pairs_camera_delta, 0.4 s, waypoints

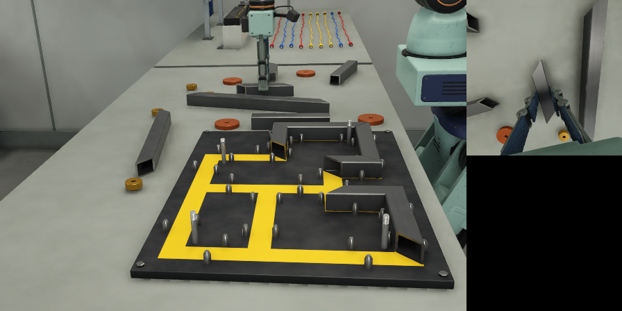R 80 -195 1450, 5 93 37, -13 37 -92, 29. Base. Camera 1251, -5 -93 -37

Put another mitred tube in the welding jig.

position x=-10 y=-51 z=-61 rotation rx=+0.1 ry=-0.1 rz=+0.2 grip=-29 | base forward=+0 left=+0 turn_left=+0.0
